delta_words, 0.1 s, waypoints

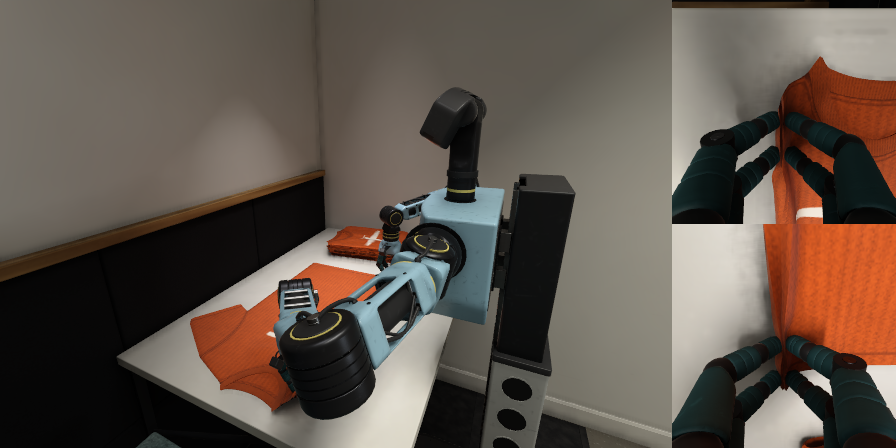R 188 563 1132, 0 100 0, -88 0 47, 1, tips 18 -8 131, 19 9 132, -19 9 132, -19 -9 131. L -92 565 597, 0 100 0, -88 0 47, 2, tips 18 8 130, 19 -9 131, -19 -9 131, -19 8 131. Base. Camera 606, -1 31 95, 100 3 0

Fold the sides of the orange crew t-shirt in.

R right 17 down 11 near 9 tipaway 0 close 1t500532477i500454459m500455460r500544461 L right 16 down 10 near 8 tipaway 0 close 2t500469478i500546460m500543461r500457461 B500500500
